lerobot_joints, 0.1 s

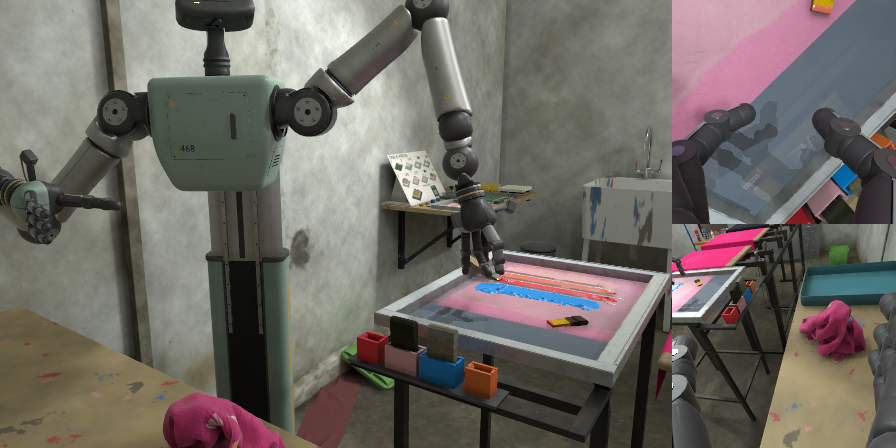R joints 11 38 5 121 -68 14 147, 492 -114 1159, 30 94 -17, 95 -32 -8, 126, tips 0 -75 145, 23 74 147, 0 74 147, -23 74 147. L joints 2 135 -72 126 -1 -10 -62, 246 643 1005, 28 28 -92, 90 24 35, 41, tips 0 30 145, 23 -99 132, 0 -29 147, -23 -99 132. Torso joints 816. Base. Camera 1366 466 1327, -97 -13 -20, -13 99 -2
{"right_j1.pos": 11.2, "right_j2.pos": 37.8, "right_j3.pos": 5.4, "right_j4.pos": 121.0, "right_j5.pos": -68.5, "right_j6.pos": 14.4, "right_j7.pos": 147.2, "right_grip.pos": 100, "right_thumb_x.pos": 0.0, "right_thumb_y.pos": -75.3, "right_thumb_z.pos": 145.1, "right_index_x.pos": 23.0, "right_index_y.pos": 73.6, "right_index_z.pos": 146.7, "right_middle_x.pos": 0.0, "right_middle_y.pos": 73.6, "right_middle_z.pos": 146.7, "right_ring_x.pos": -23.0, "right_ring_y.pos": 73.6, "right_ring_z.pos": 146.7, "left_j1.pos": 1.6, "left_j2.pos": 134.9, "left_j3.pos": -71.7, "left_j4.pos": 126.4, "left_j5.pos": -1.4, "left_j6.pos": -9.7, "left_j7.pos": -62.3, "left_grip.pos": 33, "left_thumb_x.pos": 0.0, "left_thumb_y.pos": 30.4, "left_thumb_z.pos": 144.8, "left_index_x.pos": 23.0, "left_index_y.pos": -99.2, "left_index_z.pos": 132.2, "left_middle_x.pos": 0.0, "left_middle_y.pos": -28.7, "left_middle_z.pos": 146.7, "left_ring_x.pos": -23.0, "left_ring_y.pos": -98.8, "left_ring_z.pos": 132.5, "t1.pos": 816.0, "forward.pos": 0.0, "left.pos": 0.0, "turn_left.pos": 0.0}

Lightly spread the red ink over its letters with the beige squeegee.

{"right_j1.pos": 11.1, "right_j2.pos": 37.9, "right_j3.pos": 5.4, "right_j4.pos": 121.0, "right_j5.pos": -68.5, "right_j6.pos": 14.4, "right_j7.pos": 147.2, "right_grip.pos": 100, "right_thumb_x.pos": 0.0, "right_thumb_y.pos": -75.3, "right_thumb_z.pos": 145.1, "right_index_x.pos": 23.0, "right_index_y.pos": 73.6, "right_index_z.pos": 146.8, "right_middle_x.pos": 0.0, "right_middle_y.pos": 73.6, "right_middle_z.pos": 146.8, "right_ring_x.pos": -23.0, "right_ring_y.pos": 73.6, "right_ring_z.pos": 146.8, "left_j1.pos": 2.1, "left_j2.pos": 136.3, "left_j3.pos": -80.4, "left_j4.pos": 129.0, "left_j5.pos": 4.6, "left_j6.pos": -12.9, "left_j7.pos": -76.1, "left_grip.pos": 33, "left_thumb_x.pos": 0.0, "left_thumb_y.pos": 30.3, "left_thumb_z.pos": 145.4, "left_index_x.pos": 23.0, "left_index_y.pos": -102.8, "left_index_z.pos": 128.7, "left_middle_x.pos": 0.0, "left_middle_y.pos": -29.1, "left_middle_z.pos": 146.8, "left_ring_x.pos": -23.0, "left_ring_y.pos": -102.9, "left_ring_z.pos": 128.4, "t1.pos": 816.0, "forward.pos": 0.0, "left.pos": 0.0, "turn_left.pos": 0.0}
